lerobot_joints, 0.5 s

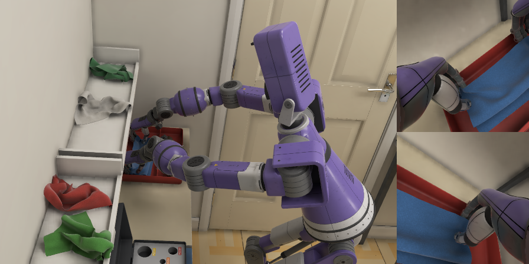R joints 98 39 -87 54 62 -36 27, 695 -317 27, 1 -7 -100, 100 1 1, 23, tips 15 27 124, 21 65 125, 4 66 125, -13 66 122. L joints 100 -6 -96 45 42 -46 73, 657 -123 29, 3 -17 -99, -100 4 -4, 20, tips 15 -30 124, 21 -65 125, 4 -65 125, -12 -64 121. Torso joints 374. Base. Camera 242 1267 1305, 10 -80 -59, -98 -19 9
{"right_j1.pos": 98.5, "right_j2.pos": 38.7, "right_j3.pos": -87.4, "right_j4.pos": 53.6, "right_j5.pos": 61.8, "right_j6.pos": -36.5, "right_j7.pos": 26.6, "right_grip.pos": 24, "right_thumb_x.pos": 15.0, "right_thumb_y.pos": 27.4, "right_thumb_z.pos": 124.2, "right_index_x.pos": 20.6, "right_index_y.pos": 65.5, "right_index_z.pos": 125.4, "right_middle_x.pos": 3.9, "right_middle_y.pos": 65.7, "right_middle_z.pos": 124.9, "right_ring_x.pos": -12.7, "right_ring_y.pos": 66.2, "right_ring_z.pos": 121.6, "left_j1.pos": 99.8, "left_j2.pos": -5.7, "left_j3.pos": -95.9, "left_j4.pos": 45.1, "left_j5.pos": 42.5, "left_j6.pos": -45.7, "left_j7.pos": 73.3, "left_grip.pos": 21, "left_thumb_x.pos": 15.3, "left_thumb_y.pos": -29.6, "left_thumb_z.pos": 124.1, "left_index_x.pos": 20.8, "left_index_y.pos": -64.6, "left_index_z.pos": 125.0, "left_middle_x.pos": 4.0, "left_middle_y.pos": -64.7, "left_middle_z.pos": 124.7, "left_ring_x.pos": -11.9, "left_ring_y.pos": -64.3, "left_ring_z.pos": 120.8, "t1.pos": 374.0, "forward.pos": 0.0, "left.pos": 0.0, "turn_left.pos": 0.0}

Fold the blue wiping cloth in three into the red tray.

{"right_j1.pos": 100.3, "right_j2.pos": 42.3, "right_j3.pos": -86.3, "right_j4.pos": 60.3, "right_j5.pos": 58.0, "right_j6.pos": -38.5, "right_j7.pos": 31.2, "right_grip.pos": 24, "right_thumb_x.pos": 14.9, "right_thumb_y.pos": 26.9, "right_thumb_z.pos": 124.6, "right_index_x.pos": 20.6, "right_index_y.pos": 65.4, "right_index_z.pos": 125.4, "right_middle_x.pos": 4.2, "right_middle_y.pos": 66.3, "right_middle_z.pos": 124.9, "right_ring_x.pos": -12.6, "right_ring_y.pos": 65.8, "right_ring_z.pos": 121.9, "left_j1.pos": 102.4, "left_j2.pos": -1.5, "left_j3.pos": -95.0, "left_j4.pos": 55.0, "left_j5.pos": 39.4, "left_j6.pos": -49.9, "left_j7.pos": 77.2, "left_grip.pos": 21, "left_thumb_x.pos": 15.3, "left_thumb_y.pos": -29.2, "left_thumb_z.pos": 124.1, "left_index_x.pos": 20.6, "left_index_y.pos": -65.1, "left_index_z.pos": 125.2, "left_middle_x.pos": 4.0, "left_middle_y.pos": -65.1, "left_middle_z.pos": 124.8, "left_ring_x.pos": -12.9, "left_ring_y.pos": -65.2, "left_ring_z.pos": 121.8, "t1.pos": 374.0, "forward.pos": 0.1, "left.pos": -0.2, "turn_left.pos": 0.0}
